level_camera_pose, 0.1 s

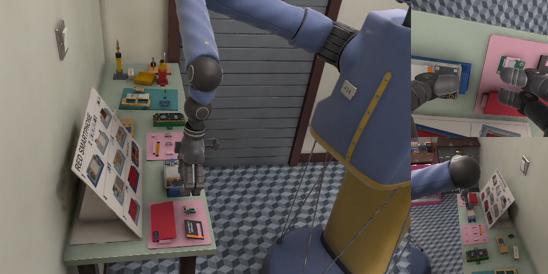R -11 743 820, -9 99 -10, 26 -7 -96, 47, tips 0 -36 159, 15 34 160, -15 34 160. Camera 800, 4 56 83, 100 -7 0
R497686455491599490526493404047t500500500i500500500m500500500

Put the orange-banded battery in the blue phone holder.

R499686448491599491549496413047
